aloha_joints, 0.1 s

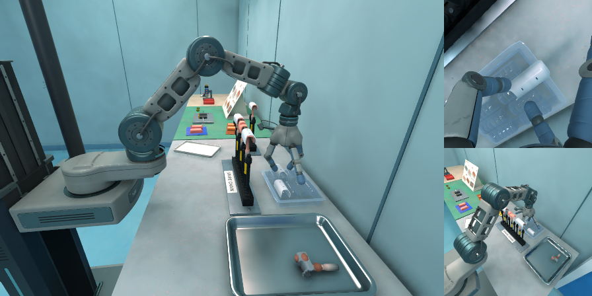R joints -3 -2 37 81 0 62 0, 680 42 73, 0 0 -100, 100 7 0, 35, tips 0 -27 157, 124 0 138, 0 27 157, -124 0 138. Torso joints 535. Base. Camera 381 -592 435, 11 91 -40, 99 -12 0
[-0.048, -0.029, 0.638, 1.417, 0.002, 1.086, 0.005, 0.22, 0.000, -0.027, 0.157, 0.124, 0.000, 0.138, 0.000, 0.027, 0.157, -0.124, 0.000, 0.138, 0.535, 0.000, 0.000, 0.000]

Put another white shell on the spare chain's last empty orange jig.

[-0.070, -0.068, 0.650, 1.398, 0.002, 1.094, -0.084, 0.22, 0.000, -0.027, 0.157, 0.124, 0.000, 0.138, 0.000, 0.028, 0.157, -0.124, 0.000, 0.138, 0.535, 0.000, 0.000, 0.000]
